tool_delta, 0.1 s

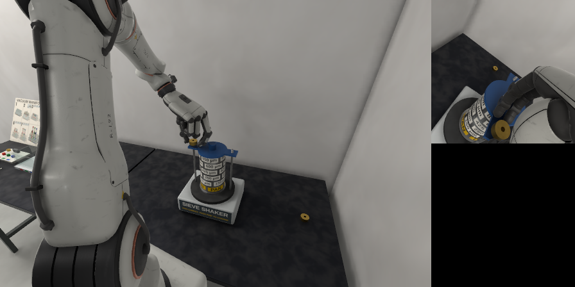R -85 368 668, -1 100 -1, 94 0 -33, 37, tips 21 37 177, 34 95 178, 9 96 178, -14 57 90, -31 56 81. Base. Camera 671, 0 50 87, 100 0 0

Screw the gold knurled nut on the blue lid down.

R499499500499500447499t500500500i500500500m500500500r500500503l501500502 B500500500
